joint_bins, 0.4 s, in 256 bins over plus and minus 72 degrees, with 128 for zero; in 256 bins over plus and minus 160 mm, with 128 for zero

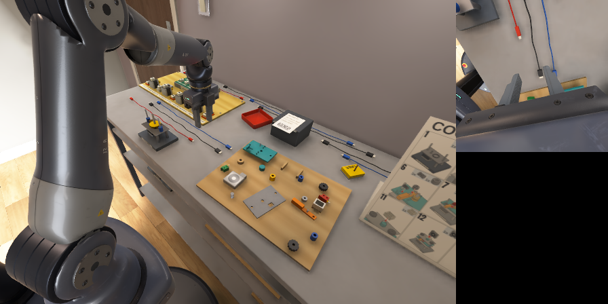R joints -15 37 73 1 71 -69, 544 129 119, 0 1 -100, 99 -11 -1, 43. Torso joints 438. Base. Camera 99 -297 522, 60 44 -67, 58 -81 0

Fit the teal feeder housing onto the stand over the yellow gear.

146 136 123 128 125 109 171 128 128 128 128
